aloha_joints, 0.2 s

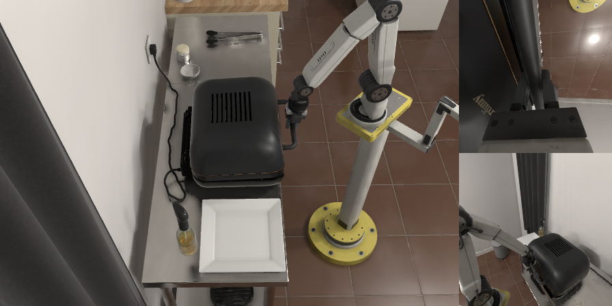R joints 35 2 144 -3 26 -77, 335 -161 138, 9 -9 -99, -71 69 -13, 18. Camera 1256 508 1368, -43 -47 -78, -71 70 -3
[0.603, 0.035, 2.521, -0.060, 0.462, -1.349, 0.26]

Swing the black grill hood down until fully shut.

[0.602, 0.056, 2.523, -0.053, 0.444, -1.345, 0.01]
